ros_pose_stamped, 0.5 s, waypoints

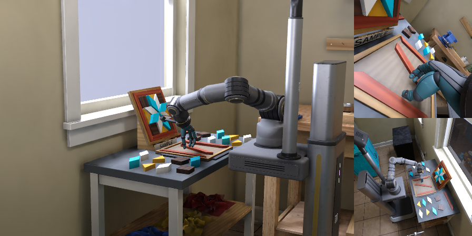R 419 71 44, 0 0 -100, -12 -99 0, 33, tips 12 16 104, 18 62 105, 4 62 105. Base. Camera -568 1890 527, 49 -85 -17, -87 -50 1
pose: {position: {x: 0.4187, y: 0.0710, z: 0.0435}, orientation: {x: -0.998, y: 0.060, z: -0.001, w: 0.001}}
gripper: {position: 0.0333}
thumb: {thumb_x: 0.0122, thumb_y: 0.0162, thumb_z: 0.1043}
index: {index_x: 0.0179, index_y: 0.0618, index_z: 0.1054}
middle: {middle_x: 0.0038, middle_y: 0.0623, middle_z: 0.1053}
base: {forward: 0.0000, left: 0.0000, turn_left: 0.000}

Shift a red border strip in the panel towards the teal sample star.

pose: {position: {x: 0.4201, y: 0.0044, z: 0.0449}, orientation: {x: -0.979, y: 0.203, z: -0.002, w: 0.001}}
thumb: {thumb_x: 0.0124, thumb_y: 0.0160, thumb_z: 0.1044}
index: {index_x: 0.0179, index_y: 0.0619, index_z: 0.1054}
middle: {middle_x: 0.0038, middle_y: 0.0624, middle_z: 0.1048}
